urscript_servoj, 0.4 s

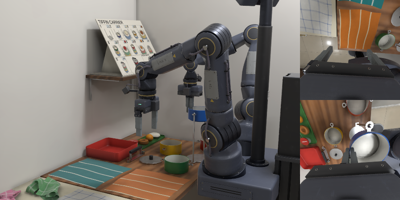R joints -31 4 -21 116 -20 66 110, 349 -212 237, 0 0 -100, -100 2 0, 3. L joints -23 0 -16 116 -21 68 16, 339 236 247, 0 0 -100, 0 -100 0, 110. Torso joints 517. Base. Camera -339 1480 625, 46 -87 -18, -88 -47 1
servoj([-0.5453, 0.0694, -0.3714, 2.0171, -0.3475, 1.1488, 1.9236]) # right
rq_move(247) # right
servoj([-0.4048, -0.0027, -0.2729, 2.0236, -0.3733, 1.1919, 0.2837]) # left
rq_move(0) # left
set_torso([0.517])
set_base([0.000, 0.000, 0.0000])

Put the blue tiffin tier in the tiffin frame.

servoj([-0.5374, 0.0840, -0.3751, 2.0328, -0.3470, 1.1186, 1.9214]) # right
rq_move(255) # right
